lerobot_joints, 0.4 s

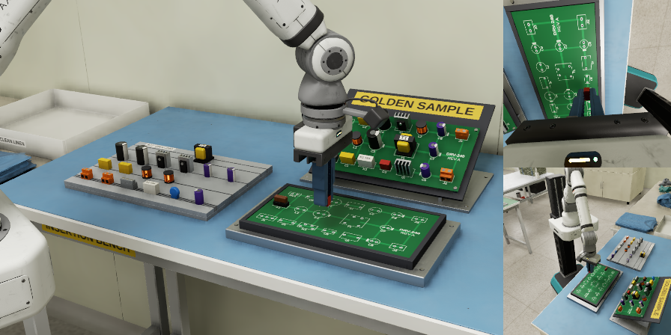R joints 19 39 101 0 41 47, 578 -174 92, -1 1 -100, -91 -40 1, 10. Torso joints 569. Base. Camera -53 -915 553, 51 76 -39, 82 -57 -5
{"j1.pos": 18.7, "j2.pos": 39.3, "j3.pos": 100.7, "j4.pos": 0.4, "j5.pos": 40.8, "j6.pos": 47.2, "grip.pos": 9, "t1.pos": 569.3, "forward.pos": 0.0, "left.pos": 0.0, "turn_left.pos": 0.0}

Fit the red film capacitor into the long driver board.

{"j1.pos": 19.4, "j2.pos": 42.2, "j3.pos": 100.1, "j4.pos": 0.0, "j5.pos": 38.3, "j6.pos": 46.7, "grip.pos": 0, "t1.pos": 569.4, "forward.pos": -0.3, "left.pos": 0.0, "turn_left.pos": 0.0}
